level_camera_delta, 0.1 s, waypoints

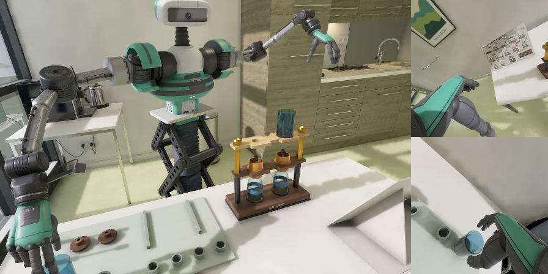R -365 431 371, 0 100 1, 39 0 -92, 68, tips 15 6 125, 24 89 126, 6 88 126, -10 40 66, -22 39 59. L 520 104 1096, 0 100 0, -61 0 79, 96, tips 15 12 123, 21 -106 124, 4 -106 125, -13 -107 122, -28 -104 102. Base. Camera 1309, -2 38 92, 100 5 0

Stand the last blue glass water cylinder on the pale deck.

R500517500501499501501t500500500i500499500m500500500r500500499l500500500 L499500499500499500500 B500500500
